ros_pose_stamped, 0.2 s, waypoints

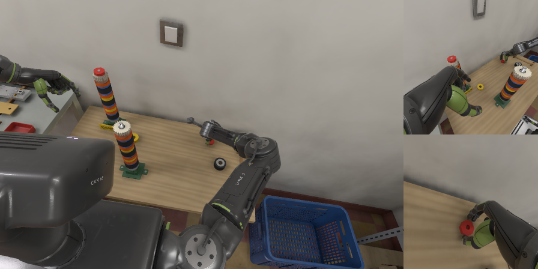R 612 -258 22, 0 0 -100, 90 -43 0, 44, tips 15 17 124, 23 76 125, 6 76 125, -10 40 66, -21 39 60. L 437 261 337, -17 -47 -87, -94 34 0, 48, tips 15 -4 125, 15 -90 126, 6 -43 74, -10 -41 66, -22 -39 59. Base. Camera -17 -174 868, 61 -3 -79, 11 -99 13
right_pose: {position: {x: 0.6118, y: -0.2583, z: 0.0216}, orientation: {x: 0.844, y: 0.536, z: 0.000, w: 0.001}}
right_gripper: {position: 0.0442}
right_thumb: {thumb_x: 0.0152, thumb_y: 0.0169, thumb_z: 0.1243}
right_index: {index_x: 0.0233, index_y: 0.0761, index_z: 0.1254}
right_middle: {middle_x: 0.0060, middle_y: 0.0761, middle_z: 0.1253}
right_ring: {ring_x: -0.0097, ring_y: 0.0403, ring_z: 0.0660}
right_little: {little_x: -0.0206, little_y: 0.0388, little_z: 0.0596}
left_pose: {position: {x: 0.4370, y: 0.2605, z: 0.3368}, orientation: {x: 0.553, y: -0.792, z: 0.147, w: 0.212}}
left_gripper: {position: 0.0475}
left_thumb: {thumb_x: 0.0147, thumb_y: -0.0040, thumb_z: 0.1246}
left_index: {index_x: 0.0149, index_y: -0.0897, index_z: 0.1258}
left_middle: {middle_x: 0.0057, middle_y: -0.0434, middle_z: 0.0741}
left_ring: {ring_x: -0.0104, ring_y: -0.0406, ring_z: 0.0665}
left_little: {little_x: -0.0217, little_y: -0.0395, little_z: 0.0594}
base: {forward: 0.0000, left: 0.0000, turn_left: 0.000}

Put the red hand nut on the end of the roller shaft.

right_pose: {position: {x: 0.6118, y: -0.2575, z: 0.0176}, orientation: {x: 0.847, y: 0.532, z: 0.003, w: 0.003}}
right_gripper: {position: 0.0365}
right_thumb: {thumb_x: 0.0152, thumb_y: 0.0209, thumb_z: 0.1243}
right_index: {index_x: 0.0233, index_y: 0.0711, index_z: 0.1254}
right_middle: {middle_x: 0.0060, middle_y: 0.0711, middle_z: 0.1253}
right_ring: {ring_x: -0.0098, ring_y: 0.0404, ring_z: 0.0661}
right_little: {little_x: -0.0204, little_y: 0.0388, little_z: 0.0597}
left_pose: {position: {x: 0.4368, y: 0.2605, z: 0.3370}, orientation: {x: 0.553, y: -0.792, z: 0.147, w: 0.211}}
left_gripper: {position: 0.0474}
left_thumb: {thumb_x: 0.0147, thumb_y: -0.0039, thumb_z: 0.1247}
left_index: {index_x: 0.0148, index_y: -0.0905, index_z: 0.1256}
left_middle: {middle_x: 0.0062, middle_y: -0.0437, middle_z: 0.0734}
left_little: {little_x: -0.0212, little_y: -0.0395, little_z: 0.0592}
